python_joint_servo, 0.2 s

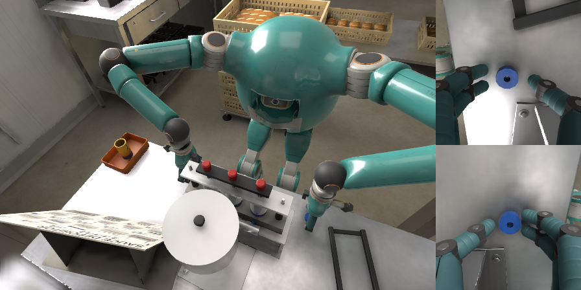R joints 112 79 -94 129 85 -70 -105, 412 -213 24, 0 0 -100, -100 1 0, 33, tips 0 -26 146, 12 24 147, -12 24 147. L joints 123 77 -107 128 -93 64 76, 411 207 24, -1 1 -100, 100 -1 -1, 49, tips 0 33 145, 12 -33 147, -12 -33 146. Torso joints 344. Base. Camera 780 133 765, -55 -32 -77, -42 91 -9
right.servo_j([1.951, 1.383, -1.632, 2.244, 1.489, -1.219, -1.830])
right.gripper.move(0.033)
right.move_thumb(0.000, -0.026, 0.146)
right.move_index(0.012, 0.024, 0.147)
right.move_middle(-0.012, 0.024, 0.147)
left.servo_j([2.146, 1.338, -1.864, 2.237, -1.618, 1.119, 1.326])
left.gripper.move(0.049)
left.move_thumb(0.000, 0.033, 0.145)
left.move_index(0.012, -0.033, 0.147)
left.move_middle(-0.012, -0.033, 0.146)
torso.move(0.344)
base.move(0.000, 0.000, 0.000)

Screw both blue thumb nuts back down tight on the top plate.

right.servo_j([1.938, 1.377, -1.636, 2.239, 1.472, -1.209, -1.826])
right.gripper.move(0.023)
right.move_thumb(0.000, -0.021, 0.146)
right.move_index(0.012, 0.018, 0.147)
right.move_middle(-0.012, 0.018, 0.147)
left.servo_j([2.134, 1.333, -1.867, 2.235, -1.635, 1.110, 1.332])
left.gripper.move(0.041)
left.move_thumb(0.000, 0.029, 0.145)
left.move_index(0.012, -0.028, 0.147)
left.move_middle(-0.012, -0.029, 0.146)
